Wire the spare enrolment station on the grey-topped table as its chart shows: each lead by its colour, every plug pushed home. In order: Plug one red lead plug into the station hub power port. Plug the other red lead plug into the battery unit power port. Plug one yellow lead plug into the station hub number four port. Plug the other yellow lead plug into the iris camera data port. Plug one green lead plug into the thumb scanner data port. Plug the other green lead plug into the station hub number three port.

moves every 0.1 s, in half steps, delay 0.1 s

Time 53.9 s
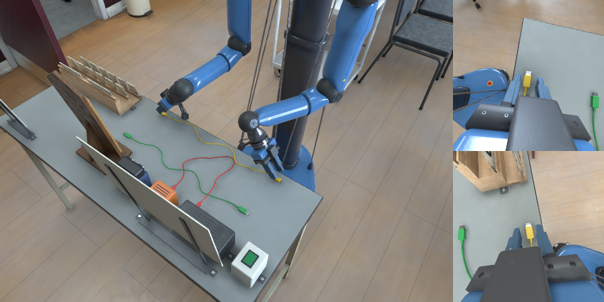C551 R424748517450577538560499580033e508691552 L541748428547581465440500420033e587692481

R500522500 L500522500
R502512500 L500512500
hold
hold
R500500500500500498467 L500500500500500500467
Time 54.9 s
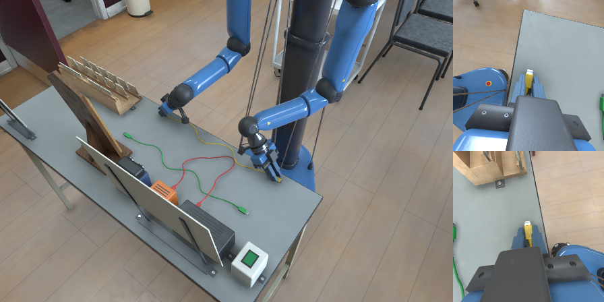C551 R424753517450578538560499580016e507691551 L541753428546581465439500420016e586691481

hold
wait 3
R500484500 L500486500
R498470496500498502500 L498472498
R489460481500488502500 L488460483500512500500
R481454462500476500500 L477454465500524500500
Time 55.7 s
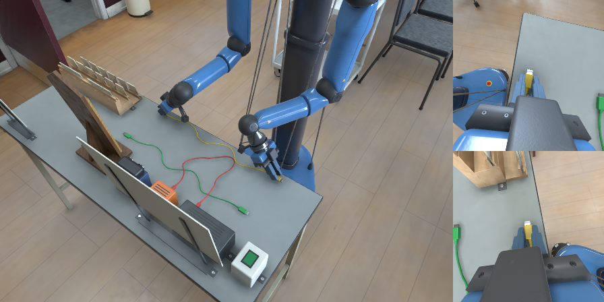C551 R423750516450578538560500580016e507691551 L541750428546581465439500420016e586692481

R475460449500468500500 L468460456500530500500
R474474441500466500500 L462472453500534500500
R478482436498464500500 L457482451500536500500
R481486434498462500500 L456486453498538500500
R483488434500464500500 L456488457498538500500
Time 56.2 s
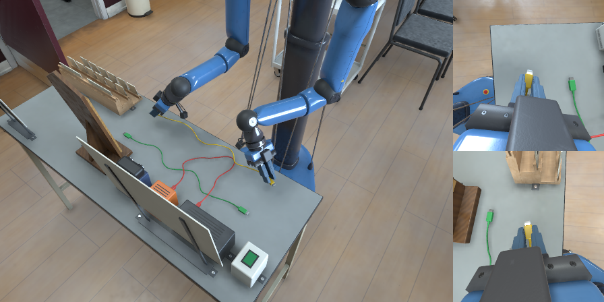C551 R417741502441578522534500594016e505691549 L532741416534582453419500441016e583691479

R486490435500464500500 L455490462500536500500
R491492435500462500500 L451492464500536500500
R493492432498464500500 L451492466500536500500
R497494432498464500500 L451494468500536502500
R499496434500462500500 L448496472500538502500
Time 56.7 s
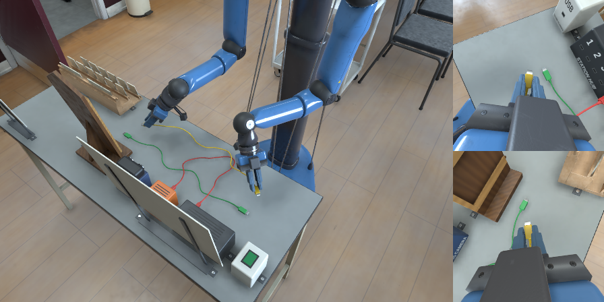C551 R414738485437578502502499600016e502692545 L520739406518581445405501470016e579691477

R504498435500464500500 L449498476500538500500
R508498434500464500500 L449498478498536500500
R510498434500462500500 L449498480498536502500
R512500436498464498500 L449500482500536502500
R514504440498464498500 L448502487500536500500
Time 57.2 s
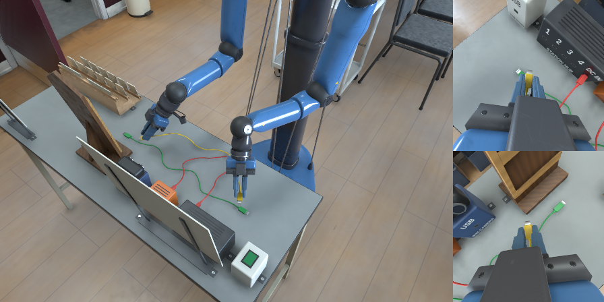C551 R415738465441578478464499593016e498691541 L504738399495581442400500508016e576690474

R518504439500462500500 L448502489500536500500
R521506441500464500500 L451506492500536500500
R523508443498464500500 L451508494500536502500
R525512444498464500500 L453512496500536502500
R524516451500468500500 L457516497500534500500
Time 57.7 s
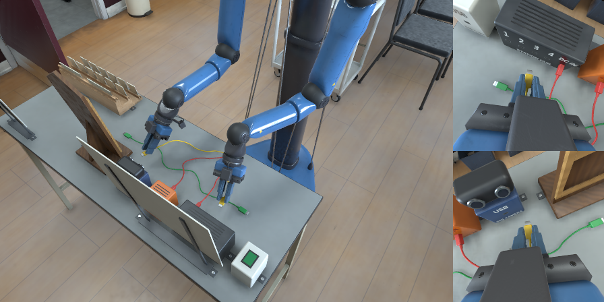C551 R420739448452577458434500575016e495691536 L490740396476581447409500542016e571689470

R519522459500474500500 L466522498500526500500
R513524472500482498500 L476526499500516500500
R504516487 L488516500500508500500
R502504498500498500500
hold
